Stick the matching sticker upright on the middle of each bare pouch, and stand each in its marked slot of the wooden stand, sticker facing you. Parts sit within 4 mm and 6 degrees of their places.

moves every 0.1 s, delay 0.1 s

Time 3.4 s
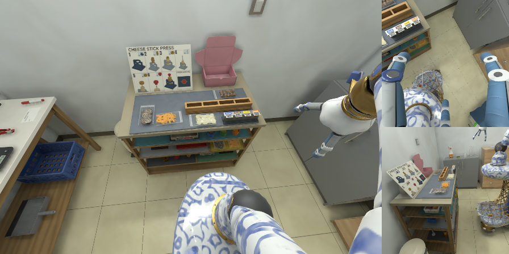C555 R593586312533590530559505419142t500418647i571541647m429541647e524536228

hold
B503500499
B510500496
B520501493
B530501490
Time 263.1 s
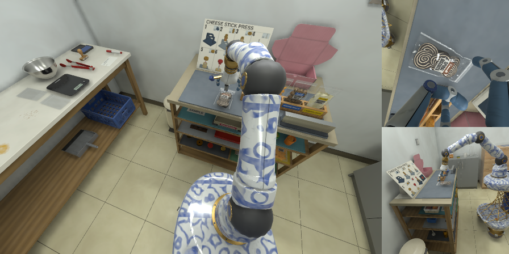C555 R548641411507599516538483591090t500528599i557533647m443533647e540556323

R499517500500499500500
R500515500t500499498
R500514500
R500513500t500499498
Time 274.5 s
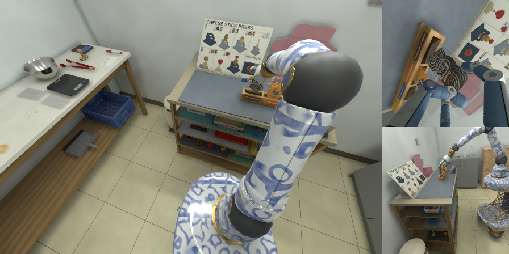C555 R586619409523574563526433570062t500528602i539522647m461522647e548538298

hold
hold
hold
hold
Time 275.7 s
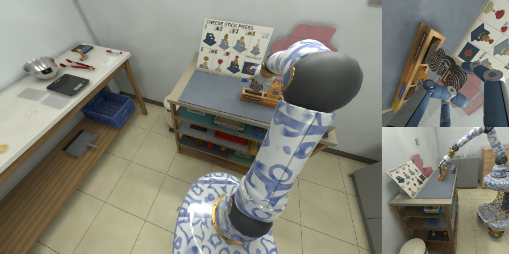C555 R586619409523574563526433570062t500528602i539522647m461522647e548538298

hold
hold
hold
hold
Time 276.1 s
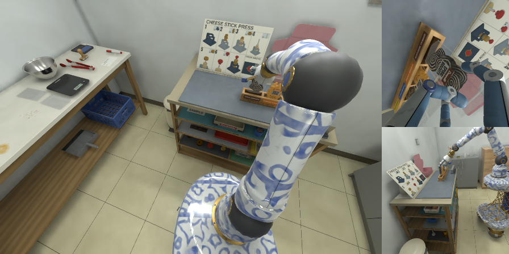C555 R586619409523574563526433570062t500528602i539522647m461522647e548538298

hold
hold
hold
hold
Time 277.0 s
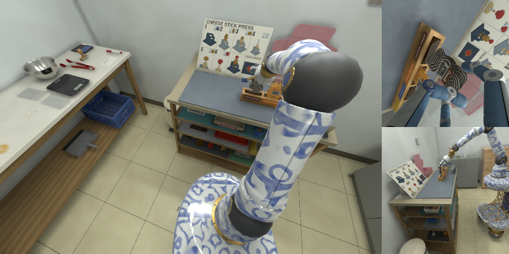C555 R586619409523574563526433570062t500528602i539522647m461522647e548538298

hold
hold
hold
hold
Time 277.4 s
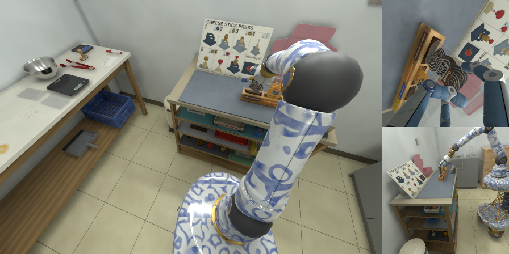C555 R586619409523574563526433570062t500528602i539522647m461522647e548538298

hold
hold
hold
hold
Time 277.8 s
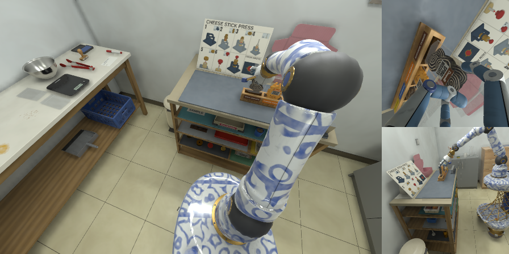C555 R586619409523574563526433570062t500528602i539522647m461522647e548538298

hold
hold
hold
hold
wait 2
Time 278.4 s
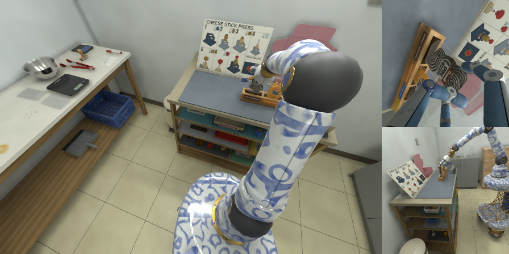C555 R586619409523574563526433570062t500528602i539522647m461522647e548538298

hold
hold
hold
hold
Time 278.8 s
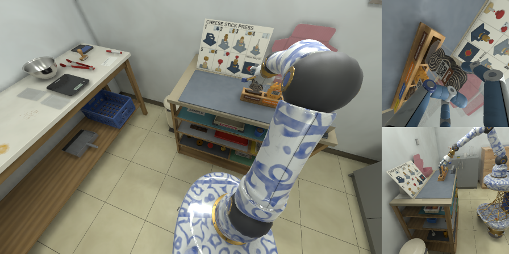C555 R586619409523574563526433570062t500528602i539522647m461522647e548538298

hold
hold
hold
R500500500500501500500
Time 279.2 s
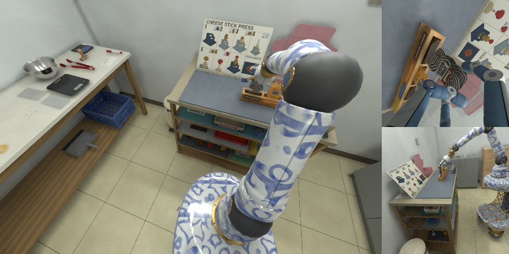C555 R586619409523574563526433570062t500528602i539522647m461522647e548538298

R500501501
R500502502500502500500
R500502502500503500500
R500502502500503500500
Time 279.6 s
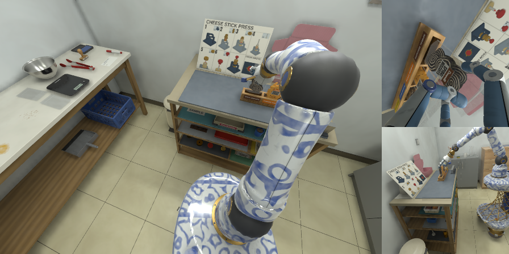C555 R586619409525574562527433569062t500528602i539522647m461522647e547539299

R500502501500503501500
hold
hold
hold
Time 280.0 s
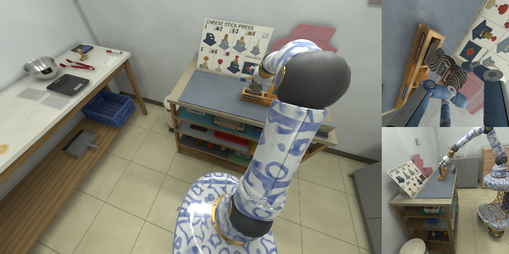C555 R586620410526575561530433568062t500528602i539522647m461522647e546539300

hold
hold
hold
hold
hold
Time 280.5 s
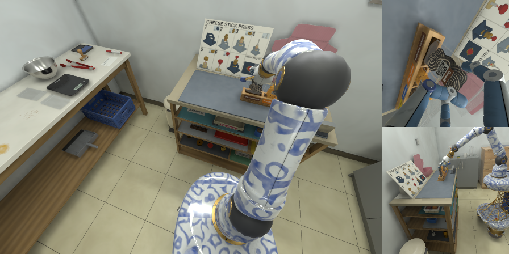C555 R586620410526575561530433568062t500528602i539522647m461522647e546539300

hold
R500503502
R501507503500499499500
R501510502
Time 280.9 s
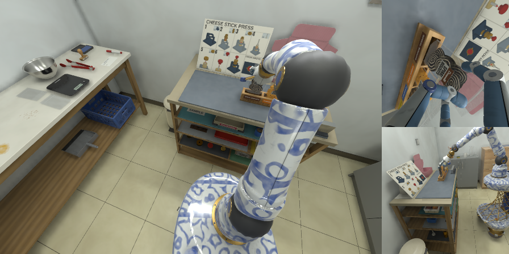C555 R586621410526575561530433568062t500528602i539522647m461522647e546539301

R501508501
R500505500
hold
hold
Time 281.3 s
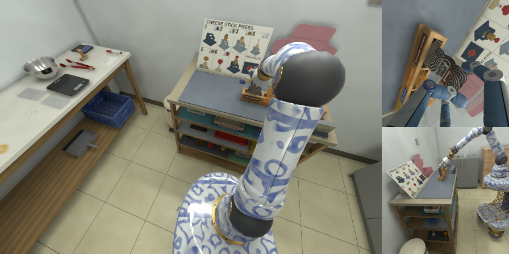C555 R587624410526574562529433569062t500528602i539522647m461522647e547540302

hold
hold
hold
R499505499502500500500
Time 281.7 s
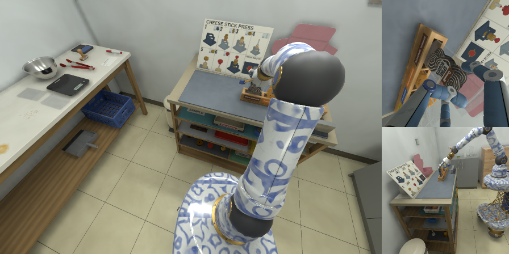C555 R587624410526574562529433569062t500528602i539522647m461522647e547540302

R499511498505500499500
R499513497506500499500
R498512497505500499500
R499510498503500499500
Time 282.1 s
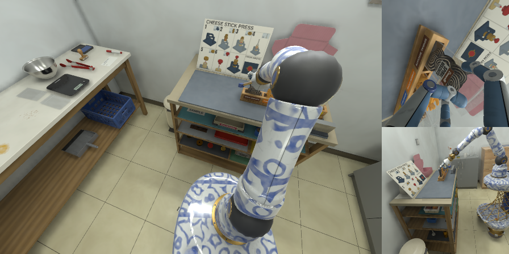C555 R586628410527570566528429564062t500528602i539522647m461522647e545540303

R499508499
R500505499501501500500
R499502498
R498500496500500500500
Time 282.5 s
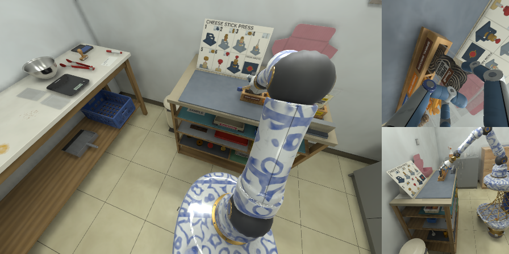C555 R586631409528568567528427562062t500528602i539522647m461522647e544541304

R499500495
R499500496
hold
hold
